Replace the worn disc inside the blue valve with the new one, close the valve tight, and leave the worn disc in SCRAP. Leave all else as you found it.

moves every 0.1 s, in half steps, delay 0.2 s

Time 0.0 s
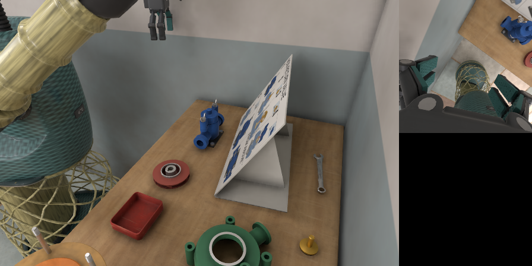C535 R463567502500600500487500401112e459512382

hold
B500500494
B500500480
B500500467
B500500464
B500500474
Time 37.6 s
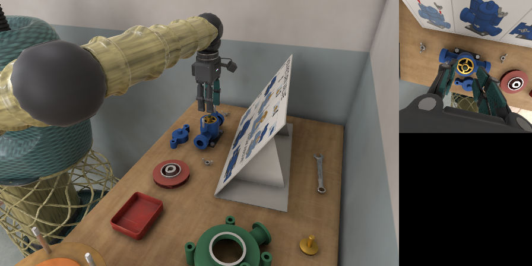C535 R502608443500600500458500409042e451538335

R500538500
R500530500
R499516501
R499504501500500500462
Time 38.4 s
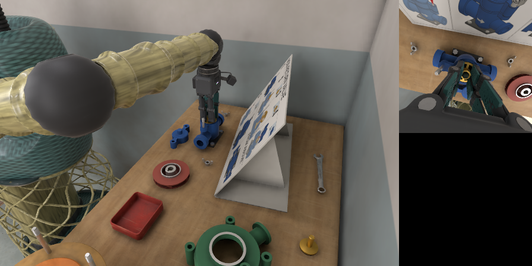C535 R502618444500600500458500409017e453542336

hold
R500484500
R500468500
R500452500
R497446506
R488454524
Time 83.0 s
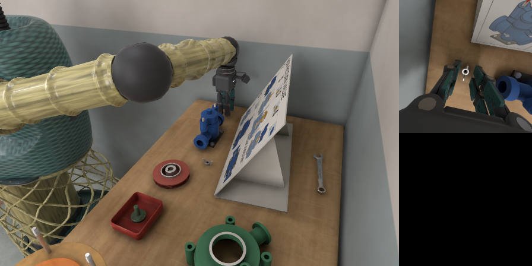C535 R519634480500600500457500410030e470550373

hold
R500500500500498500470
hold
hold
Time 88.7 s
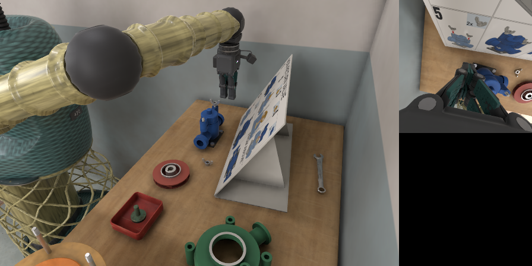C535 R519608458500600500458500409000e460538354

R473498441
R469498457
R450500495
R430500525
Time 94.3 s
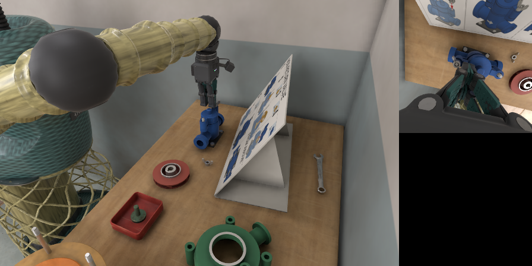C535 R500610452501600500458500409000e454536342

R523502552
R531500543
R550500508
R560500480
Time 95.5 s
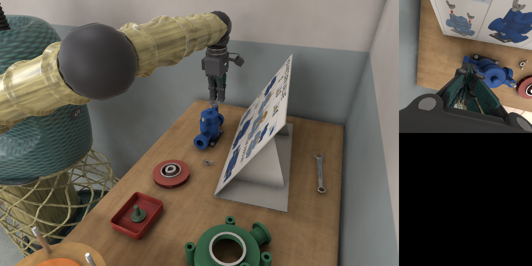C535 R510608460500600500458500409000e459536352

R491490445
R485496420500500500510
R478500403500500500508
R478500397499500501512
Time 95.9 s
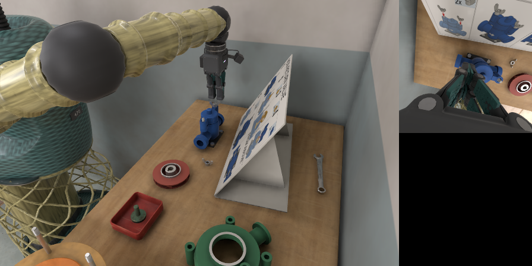C535 R509605452500600500458500409000e455534347

R480500396
R480502396500500500511
R480508396
R481520403499500501505
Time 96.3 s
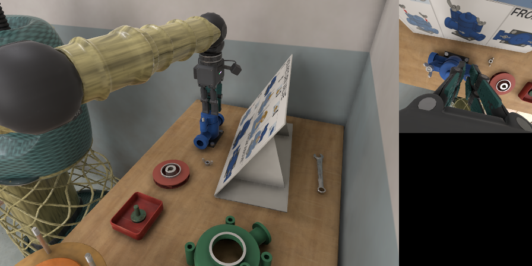C535 R504605430500600500458500409015e445535328

R483548424e464536442
R490574447499500501507
R496590472
R498592490500500500507
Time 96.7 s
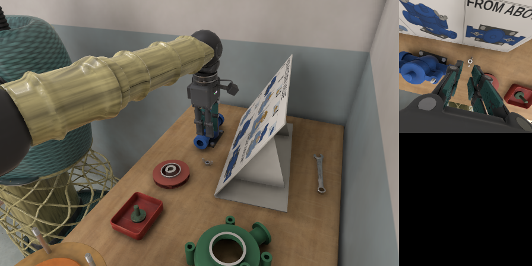C535 R500612411500600501458501409025e434541312

R497572500
R499546501
R501520501
R501506501
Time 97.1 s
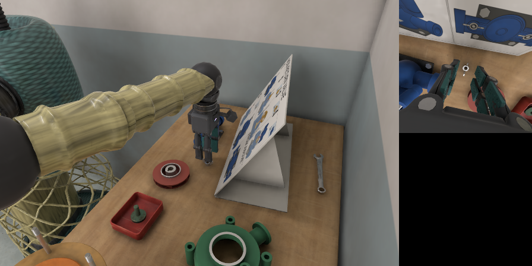C535 R499630408500600501458501409036e435549309

hold
hold
R500500500500502500494
R500506500
R500510500
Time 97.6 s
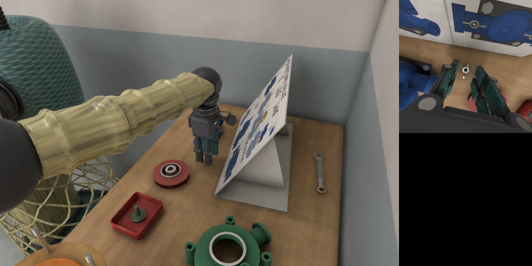C535 R499631408500600501458501409036e435550309

R500512500
R500512500
R499512501
R499510501
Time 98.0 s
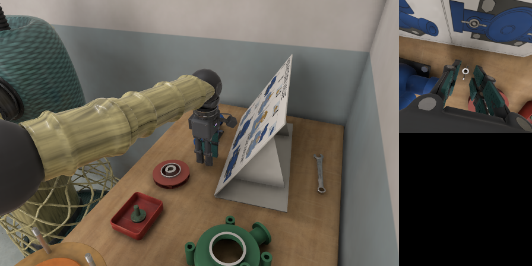C535 R500633408500600501458501409030e435551309

R500506500
R500502500
R500500500500500500470
hold
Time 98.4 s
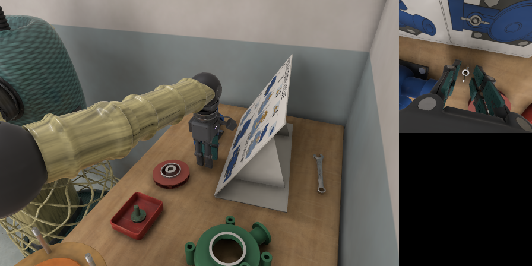C535 R500635408500600501458501409030e436552309

hold
hold
R499500501
hold
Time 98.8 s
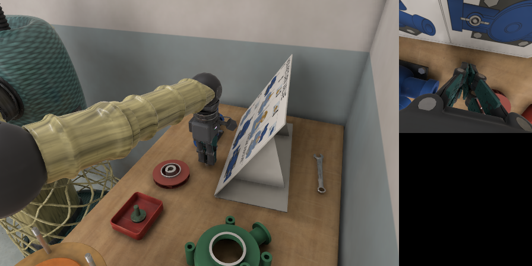C535 R500635408500600501458501409002e436552309

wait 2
R500484500
R500462500
R500430500e489472500
R500406503497500500500e487462502
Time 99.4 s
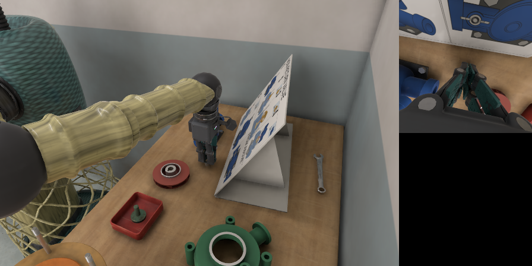C535 R499634408500600501458501409002e436551309

R498394511
R497400524
R496422551
R493448575
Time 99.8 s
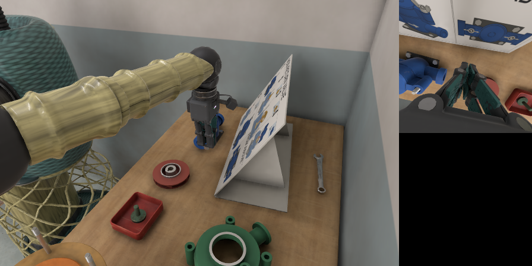C535 R499616409500600500458500409002e433544310

R492476591
R492494588
R494508562
R497514533503500500500
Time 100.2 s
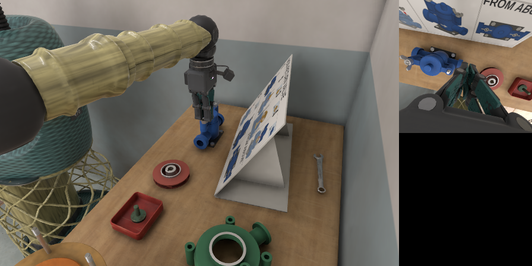C535 R498604423500600499458499409002e438535320

R499510513
R500504503
hold
hold
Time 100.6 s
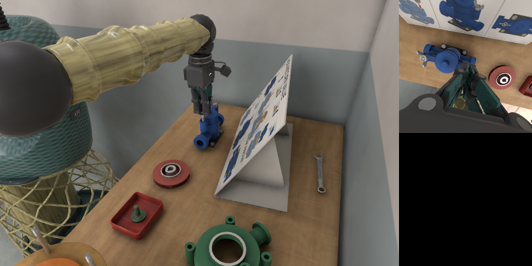C535 R497606432500600500457500409002e443535326

hold
R500502500
R500504500
R500506500
R500508500
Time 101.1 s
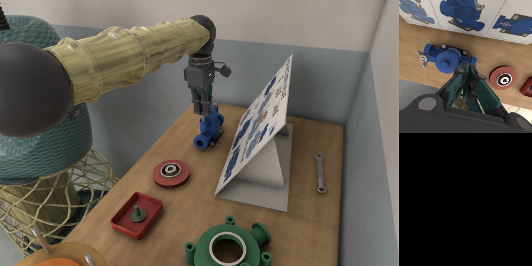C535 R497606432500600500458500409002e443535326

R500510500
R500510500
R500510500
R500510500
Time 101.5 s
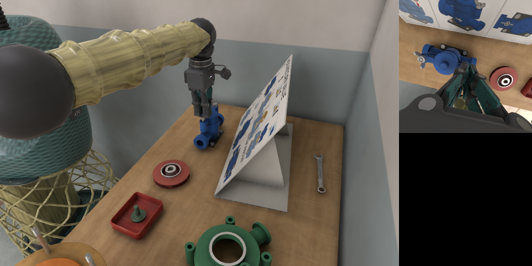C535 R497608432500600500458500409002e443536326

R500500500
hold
hold
hold
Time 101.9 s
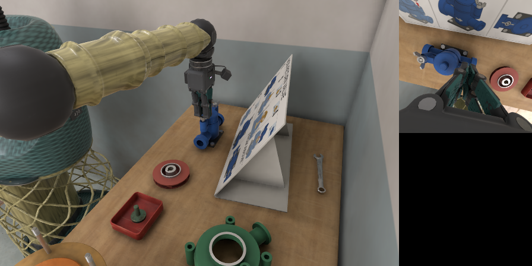C535 R497608432500600500458500409002e443536326

hold
hold
R500500500500500500510
hold
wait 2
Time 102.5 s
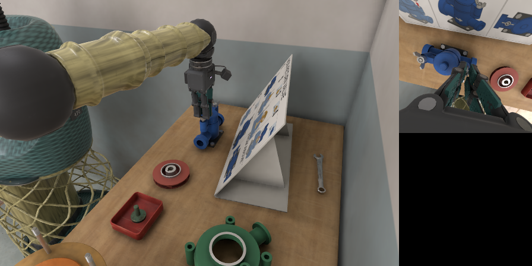C535 R497608432500600500458500409015e443536326

hold
R499490501
R499480501
R517480505
R543490513499500499484
R556502517
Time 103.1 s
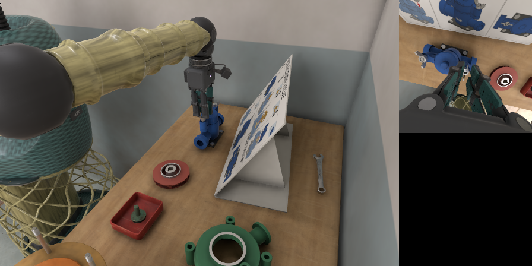C535 R497606432500600500458500409016e443535326

R552506518
R534512510
R513522504
R492522479
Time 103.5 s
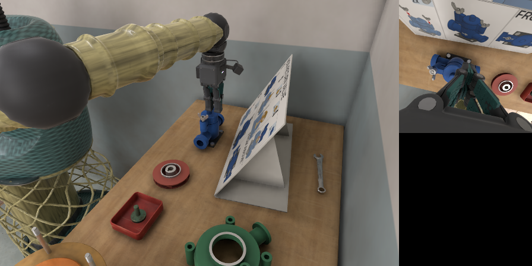C535 R507606435500600500458500409000e447535332

R477510451
R471500440
R473498447
R461500477
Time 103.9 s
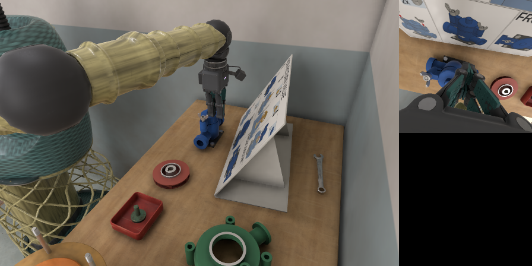C535 R507609431500600500457500409000e446537328

R440500512
R425500534
R422500539
R452500543
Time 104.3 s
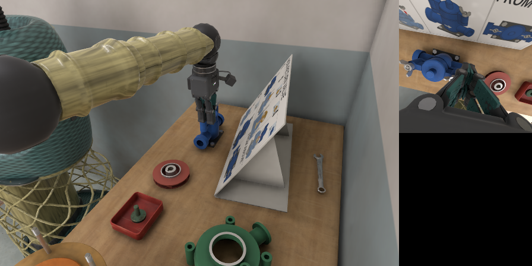C535 R498609425501600500457500410000e440536321

R492500547e525500532
R517500552
R524500550
R539500526501500501500
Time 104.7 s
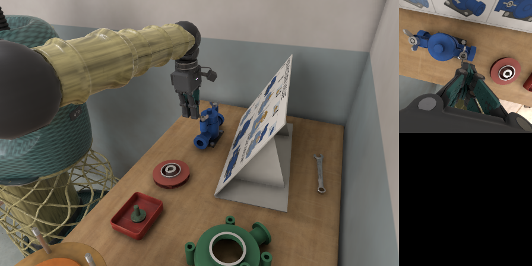C535 R488609434501600499457500409000e442534325

R561500491
R575500466
R579500462
R547502462
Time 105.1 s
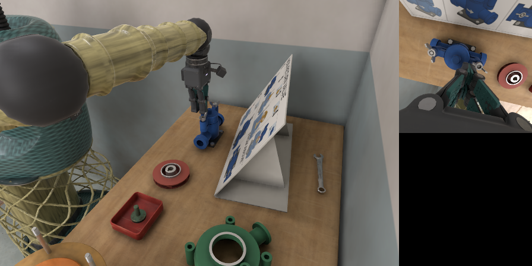C535 R497609439500600500457500410000e447535331

R507502457
R481500450
R474500448
R460500476
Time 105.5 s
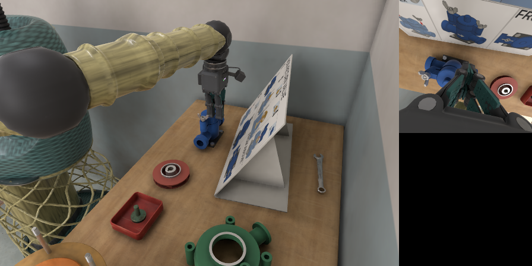C535 R507610431500600500457500410000e446538328

R440500512
R426498535
R422498539
R450500541
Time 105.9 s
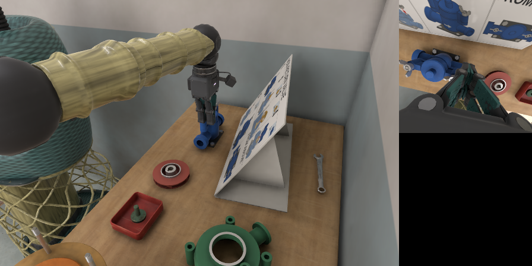C535 R498610425500600500457501410000e440537321

R490502546
R517500552e534504543
R524500550
R540500524
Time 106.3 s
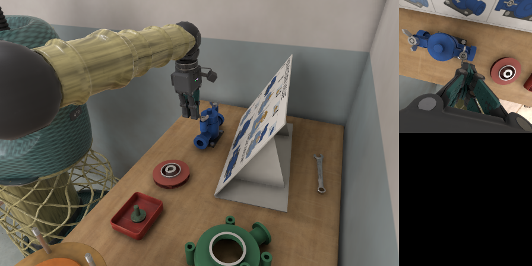C535 R488610434501600500457500410000e441534325

R561500491
R575500466
R578500461
R548500460
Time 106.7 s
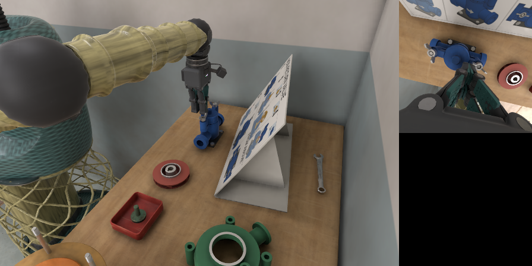C535 R497610439500600500457500410000e447535331

R507500457
R480500451
R473500450
R461500474
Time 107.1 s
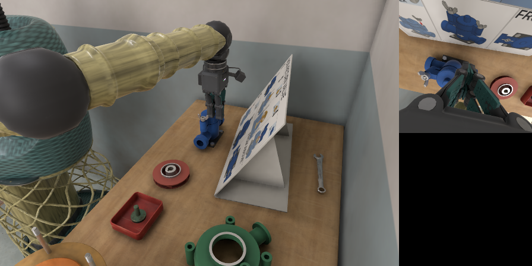C535 R507610430499600500457500410000e446538328

R440500512
R425500534
R422500539
R452498540
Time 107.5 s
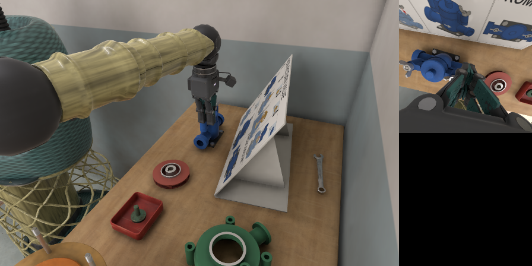C535 R498610425500600500457501410000e440537321

R493500546
R517502552
R524502553e535506544
R540500527
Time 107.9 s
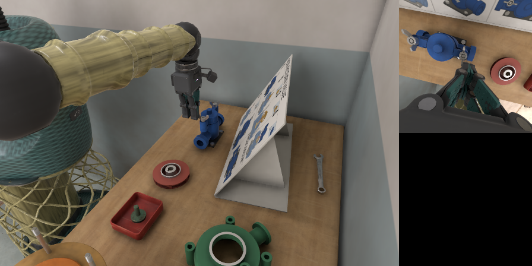C535 R488610434500600500457500410000e441534325

R560500488
R575498466
R578500461
R548502460
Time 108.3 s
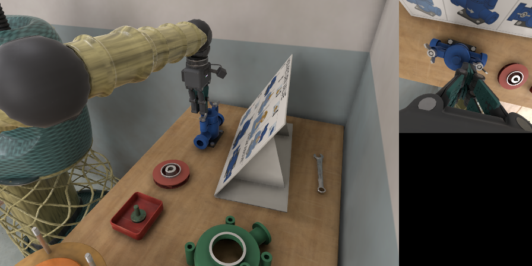C535 R497610439500600500457500410000e447536331

R507500454
R481498450
R474498451
R460500476
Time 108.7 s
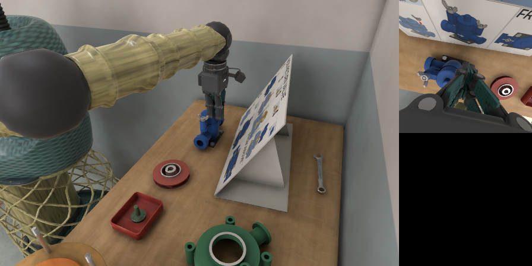C535 R507610430499600500457500410000e446538327

R440500512
R425500534
R422500539
R452500540
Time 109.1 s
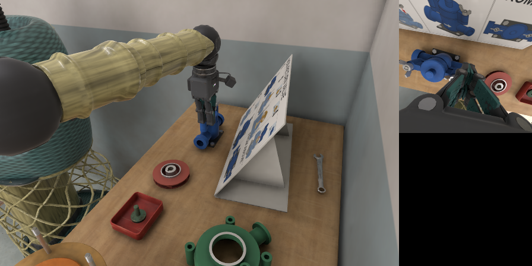C535 R498610425500600500457501410000e440537321

R494500544
R519500550e535504544
R526500552
R540500527
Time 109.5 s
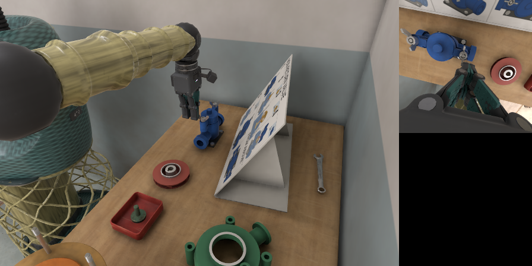C535 R488610434500600500457500410000e442534325

R561500491
R550488473
R520474475
R494472478500488497500
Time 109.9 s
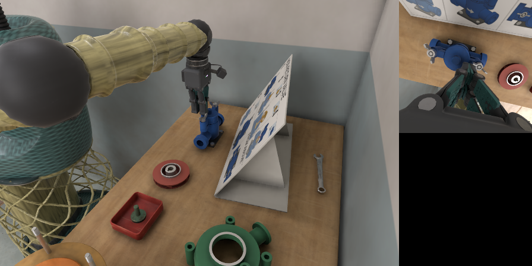C535 R497610439500600500457500410000e447536331

R485482472500472497532
R489496476500464500500
R497500489499462501500
R499500501499474501500
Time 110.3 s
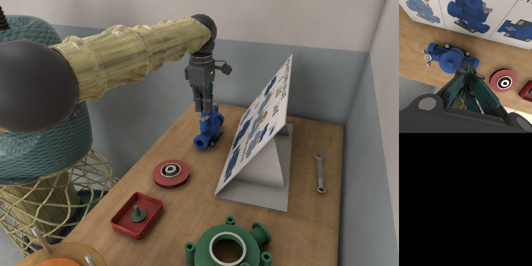C535 R498606433501600500466500406000e444535326

R499500504500488500500
hold
hold
hold
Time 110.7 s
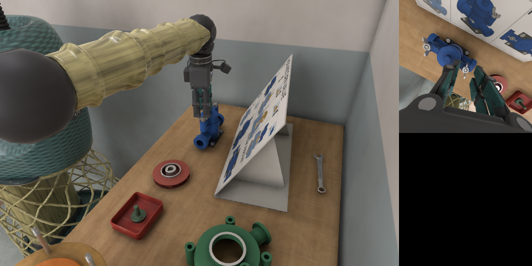C535 R497606432500600500485500401032e443537325

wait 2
R500506500
R501514501500500500497
R501518501
R500516500
